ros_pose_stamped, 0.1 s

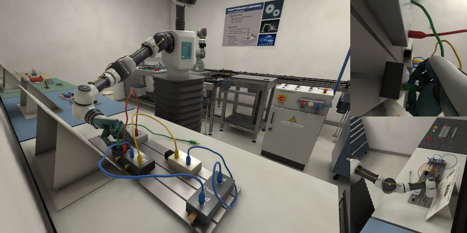R 465 -613 56, 81 -15 -57, 28 95 15, 0, tips 10 39 104, 18 59 108, 7 45 63, -10 43 56, -22 42 51. Base. Camera 1000 -724 385, -77 52 -38, 56 83 0
pose: {position: {x: 0.4650, y: -0.6128, z: 0.0557}, orientation: {x: 0.159, y: 0.870, z: 0.000, w: 0.466}}
gripper: {position: 0.0000}
thumb: {thumb_x: 0.0103, thumb_y: 0.0385, thumb_z: 0.1043}
index: {index_x: 0.0181, index_y: 0.0592, index_z: 0.1081}
middle: {middle_x: 0.0067, middle_y: 0.0449, middle_z: 0.0627}
ring: {ring_x: -0.0098, ring_y: 0.0428, ring_z: 0.0556}
little: {little_x: -0.0222, little_y: 0.0419, little_z: 0.0509}
base: {forward: 0.0000, left: 0.0000, turn_left: 0.000}

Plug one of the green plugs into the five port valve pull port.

pose: {position: {x: 0.4627, y: -0.6130, z: 0.0437}, orientation: {x: 0.158, y: 0.872, z: 0.002, w: 0.463}}
thumb: {thumb_x: 0.0207, thumb_y: 0.0614, thumb_z: 0.0884}
index: {index_x: 0.0242, index_y: 0.0342, index_z: 0.0892}
middle: {middle_x: 0.0067, middle_y: 0.0447, middle_z: 0.0625}
ring: {ring_x: -0.0099, ring_y: 0.0429, ring_z: 0.0553}
little: {little_x: -0.0219, little_y: 0.0419, little_z: 0.0508}
base: {forward: 0.0001, left: -0.0001, turn_left: 0.000}
